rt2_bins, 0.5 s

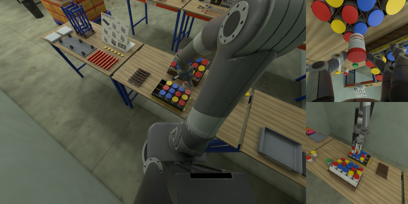R 509 -115 212, 16 -38 -91, 96 29 4, 47, tips 0 -37 175, 30 95 176, 0 33 177, -30 95 177. Base. Camera 3 157 858, 45 0 -89, 0 -100 0

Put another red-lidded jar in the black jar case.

0 131 222 128 128 129 123 202 128 128 128 128 128 128 128 128 128 128 128 128 128 128 128
